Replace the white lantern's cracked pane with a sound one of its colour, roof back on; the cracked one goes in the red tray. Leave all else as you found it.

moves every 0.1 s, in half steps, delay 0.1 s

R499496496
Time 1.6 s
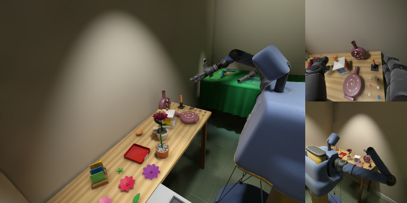C529 R576634576414549516537538585152t500408677i515590678m485590678e738629610

R499496496
R499490496e515498496
R501484496e515490494
R501478496e515482494
R499472496e511476494
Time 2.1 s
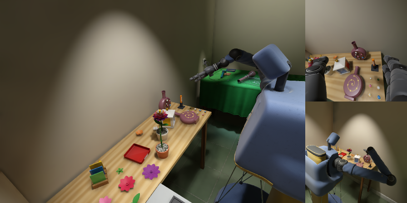C529 R576633576414549516537538585152t500408677i515590678m485590678e738628610

R499464496e512470496
R499460496e514466496
R499454496e513458494
R501448496e513458494
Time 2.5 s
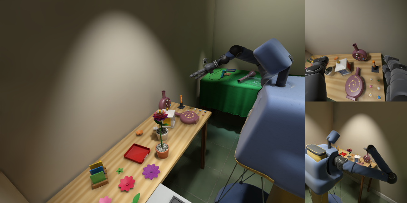C529 R576626576414549516537538585152t500408677i515590678m485590678e737621611

R501448496e510464496
R500450498e510464496
R500452498e512460496
R499452496e514458496
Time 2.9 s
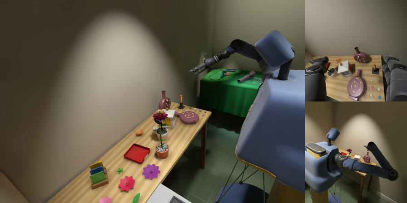C529 R576615576414549516537538585152t500408677i515590678m485590678e737611611

R501454496e515458494
R501452496e515460494
R499456496e513462494
R499460496e513466494
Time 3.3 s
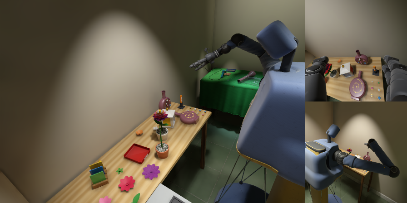C529 R576605576414549516537538585152t500408677i515590678m485590678e737601611

R499468496e515472494
R501470496e515476494
R501464496e514472496
R499456496e515466496
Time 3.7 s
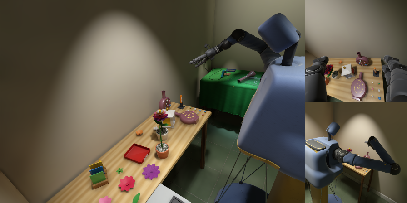C529 R576598576414549516537538585152t500408677i515590678m485590678e737594611

R499456496e515462494
R499458496e515464494
R501458496e515466494
R501462496e515468494
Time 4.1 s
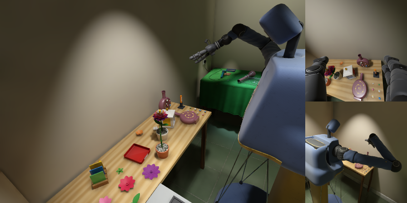C529 R576589576414549516537538585152t500408677i515590678m485590678e737585611

R499458496e514464496
R499452496e513460494
R499460496e517466493
R501462496e515470494
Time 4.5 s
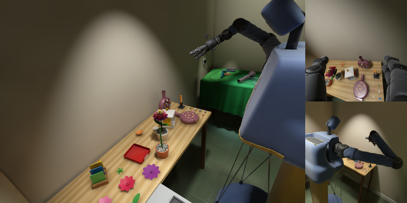C529 R576580576414549516537538585152t500408677i515590678m485590678e736576611

R501458496e515466494
R499458496e515466494
R499466496e515472494
R499464494e514468496
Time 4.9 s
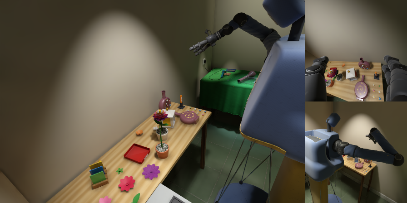C529 R576572576414549516537538585152t500408677i515590678m485590678e737568611

R501456494e515462494
R501452496e517460493
R501452496e517460493
R499452496e515460494
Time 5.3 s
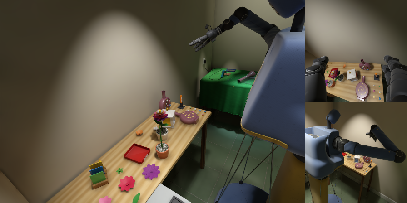C529 R576563576415549516537538585152t500408677i515590678m485590678e736559611

R499456496e515462494
R499456496e517462493
R499452496e517460493
R501456494e515464494
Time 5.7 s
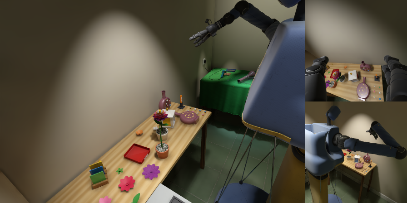C529 R576554576414549516537538585152t500408677i515590678m485590678e736550611

R501458494e515466494
R499462496e517468493
R499462496e517470493
R501466496e515474494
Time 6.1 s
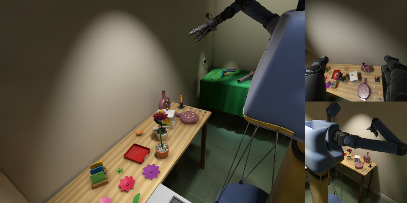C529 R576545576414549516537538585152t500408677i515590678m485590678e736541611

R501464496e517470493
R499464494e523464492
R499470494e521466491
R501476494e521480493
